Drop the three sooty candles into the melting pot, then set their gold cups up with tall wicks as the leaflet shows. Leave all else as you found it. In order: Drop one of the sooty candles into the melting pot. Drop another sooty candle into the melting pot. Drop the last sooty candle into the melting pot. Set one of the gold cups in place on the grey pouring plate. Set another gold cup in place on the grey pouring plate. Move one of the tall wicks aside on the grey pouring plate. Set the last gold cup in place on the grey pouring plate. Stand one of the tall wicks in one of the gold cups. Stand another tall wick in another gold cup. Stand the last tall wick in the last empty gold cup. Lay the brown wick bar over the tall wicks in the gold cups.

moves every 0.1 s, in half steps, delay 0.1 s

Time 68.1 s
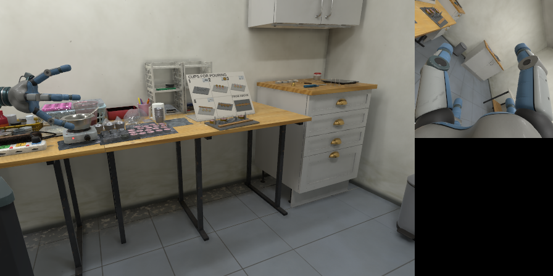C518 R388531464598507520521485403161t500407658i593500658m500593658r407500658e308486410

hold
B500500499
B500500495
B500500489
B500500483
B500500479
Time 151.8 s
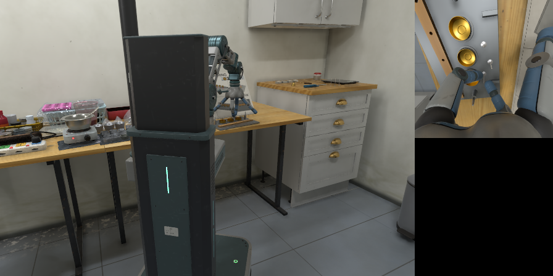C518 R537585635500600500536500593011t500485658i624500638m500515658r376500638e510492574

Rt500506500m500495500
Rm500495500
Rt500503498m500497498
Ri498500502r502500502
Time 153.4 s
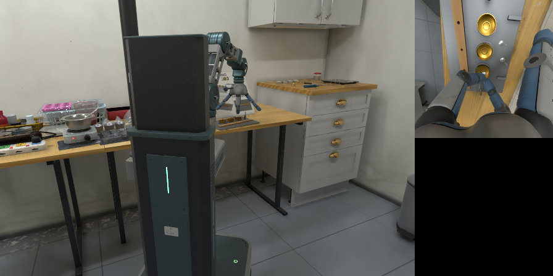C518 R543580629500600500515500599000t500492657i621500641m500510657r380500642e512489569

R500514500
hold
hold
hold
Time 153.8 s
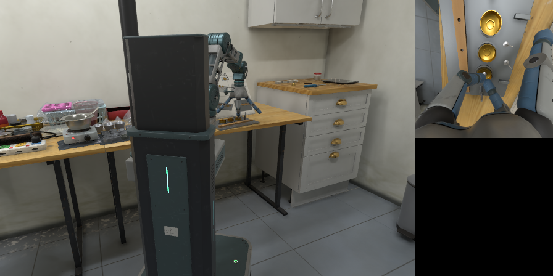C518 R543584628500600500514500599000t500492657i621500641m500510657r380500642e512489570

R498500500
R498500498
R498502498
R500504500
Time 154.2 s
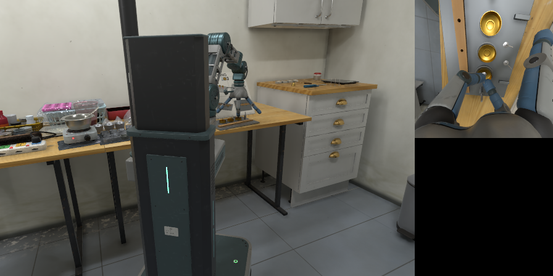C518 R543584628500600500514500599000t500492657i621500641m500510657r380500642e512489570

hold
hold
hold
R500498498
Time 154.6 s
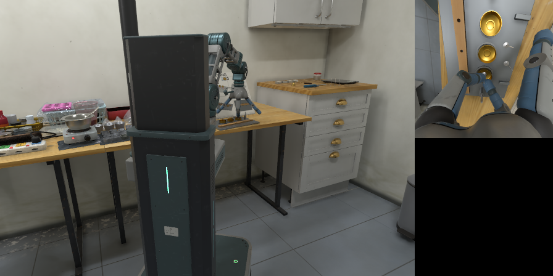C518 R543584628500600500514500599000t500492657i621500641m500510657r380500642e512489570

hold
hold
R500502500
hold
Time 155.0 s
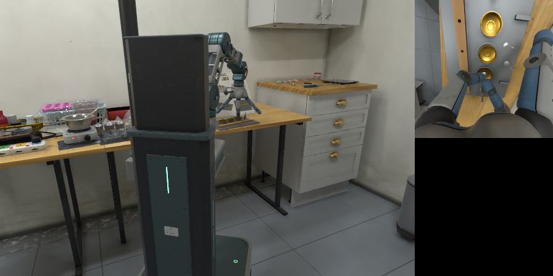C518 R543584628500600500514500599000t500492657i621500641m500510657r380500642e512489569

hold
hold
Rt500501500m500499500
Rt500501500m500501500
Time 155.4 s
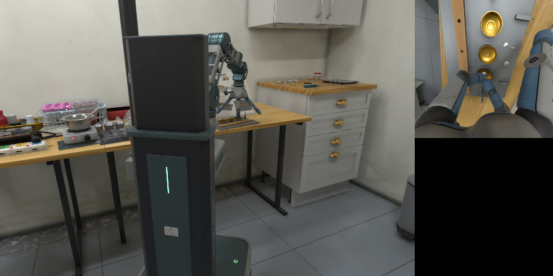C518 R543585628500600500514500599000t500492657i621500641m500510657r380500642e512489570

Rt500498500m500502500
Rt500495500m500504500
hold
Rt500496500i501500499m500502500r499500499
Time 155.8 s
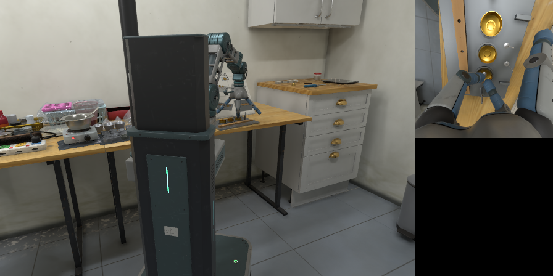C518 R543585628500600500514500599003t500490658i621500641m500512657r380500642e512489570

Ri502500498r498500498
Rr497500497
Ri502500498
Rr498500498
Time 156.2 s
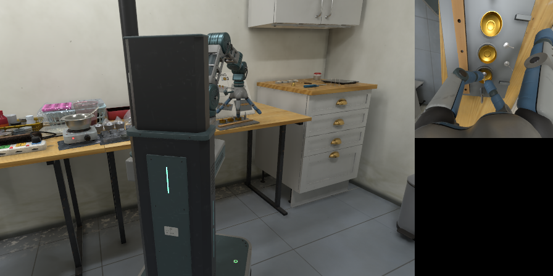C518 R543584628500600500514500599009t500486658i622500640m500514657r378500640e512489570

hold
Ri501500499
hold
R500496502500498500500
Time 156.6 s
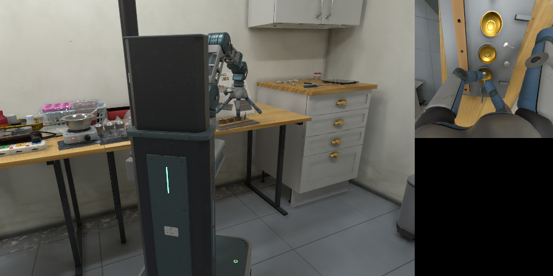C518 R543584628500600500514500599009t500486658i623500639m500514657r376500638e512489570

R495480503500494500500
R489462508500488500500t500499500m500501500
R478462515500478500500
R470474524500468500500m500501500
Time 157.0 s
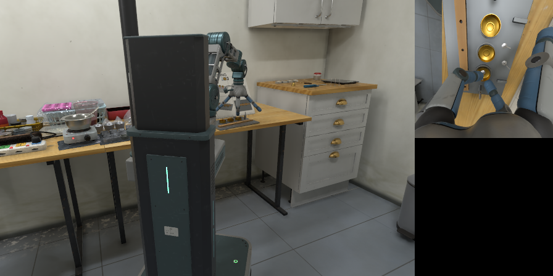C518 R541580629500600500510500600010t500486658i624500638m500514657r376500638e511489569

R466488527500464500500
R466496525500466500500
R473500520500472500500
R482500513500480500500
